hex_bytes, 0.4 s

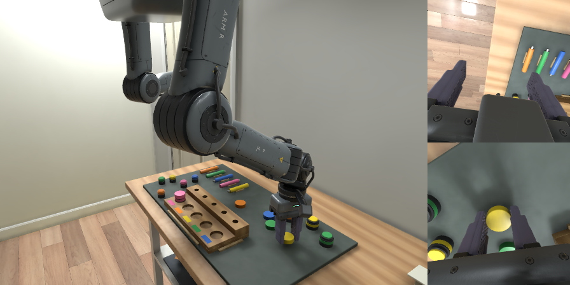R 195 487 642, 0 100 0, -96 0 -29, 35. L -39 307 1231, 0 100 0, 53 0 -85, 94. Base. Camera 527, 0 32 95, 100 1 0

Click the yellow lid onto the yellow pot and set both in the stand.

694467661800800800FFF800800800800800800000800800800
